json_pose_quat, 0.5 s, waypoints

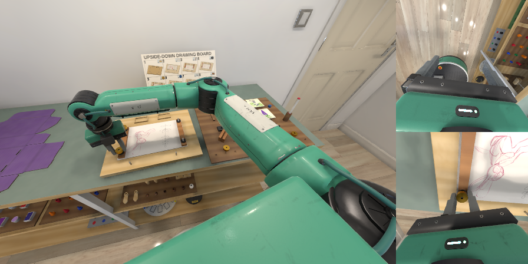R 545 137 56, 0 0 -100, 12 -99 0, 27. L 200 602 44, 0 -1 -100, 98 -19 0, 110. Base. Head -23 46. Camera 127 -29 486, 64 -28 -72, -39 -92 0
{"right": {"position": [0.545, 0.137, 0.056], "rotation": [0.000, 0.998, 0.060, 0.000], "gripper": 0.027}, "left": {"position": [0.200, 0.602, 0.044], "rotation": [0.005, 0.771, 0.637, -0.004], "gripper": 0.110}, "base": [0.000, 0.000, 0.000], "head": [-0.404, 0.797]}

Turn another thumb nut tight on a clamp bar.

{"right": {"position": [0.544, 0.137, 0.057], "rotation": [0.001, 0.867, -0.499, -0.001], "gripper": 0.000}, "left": {"position": [0.200, 0.603, 0.044], "rotation": [0.004, 0.771, 0.637, -0.007]}, "head": [-0.391, 0.796]}
